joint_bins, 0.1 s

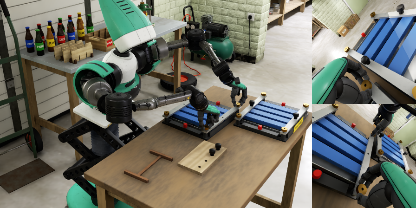R joints 114 43 -100 106 102 -49 -11, 515 -21 63, -1 0 -100, 34 94 -1, 18, tips 15 31 123, 24 65 125, 6 64 125, -10 40 62, -21 40 56. L joints 118 50 -105 106 62 -95 108, 578 256 63, 0 0 -100, -60 -80 0, 17, tips 16 -32 124, 23 -63 125, 5 -63 125, -10 -40 61, -21 -40 55. Torso joints 146. Base. Camera 995 -1469 940, -40 80 -45, 90 44 0

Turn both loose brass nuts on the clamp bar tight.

135 127 122 138 98 125 184 8 128 129 128 128 127 127 128 127 128 128 128 127 128 128 127 127 139 129 135 124 147 99 4 128 128 128 128 128 128 128 128 128 128 128 128 128 128 128 128 128 128 128
